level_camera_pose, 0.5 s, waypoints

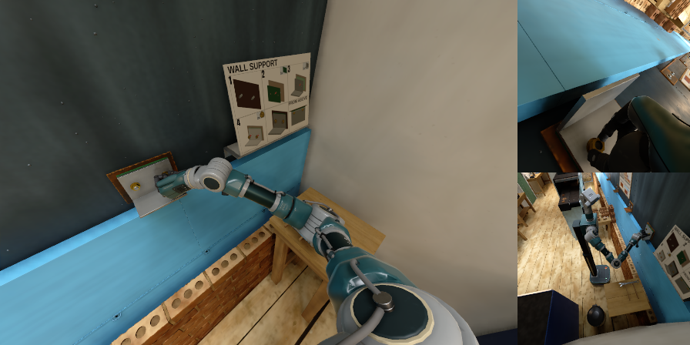R -304 385 434, -68 8 72, -62 45 -64, 4, tips 20 32 124, 16 60 125, 6 43 65, -10 41 58, -21 40 53. Base. Head -32 40. Camera 1542, 0 65 76, 100 0 0
R424596359432508572438545436004t500500500i500500500m500500500r500500500l500500500 B500500500 E500500

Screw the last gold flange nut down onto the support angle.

R424596359431508572439440448000t501524491i504476490m500501498r500502498l500500499
